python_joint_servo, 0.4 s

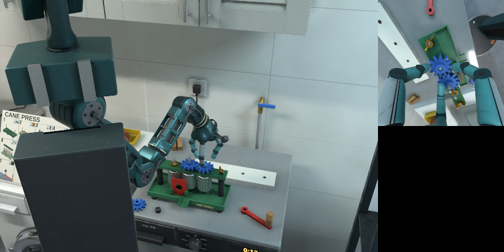R joints 50 23 102 -21 -90 -154, 344 -379 1052, -1 -1 -100, -12 99 -1, 53, tips 0 -35 153, 30 17 152, -30 17 153. Torso joints 828. Base. Camera -782 -109 1929, 83 -16 -54, -20 -98 -2
arm.servo_j([0.874, 0.400, 1.781, -0.365, -1.564, -2.688])
arm.gripper.move(0.053)
arm.move_thumb(0.000, -0.035, 0.153)
arm.move_index(0.030, 0.017, 0.152)
arm.move_middle(-0.030, 0.017, 0.153)
torso.move(0.828)
base.move(0.000, 0.000, 0.000)

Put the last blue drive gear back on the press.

arm.servo_j([0.885, 0.255, 2.058, -0.372, -1.692, -2.727])
arm.gripper.move(0.062)
arm.move_thumb(0.000, -0.039, 0.152)
arm.move_index(0.034, 0.019, 0.153)
arm.move_middle(-0.035, 0.021, 0.153)
base.move(0.000, 0.000, 0.001)
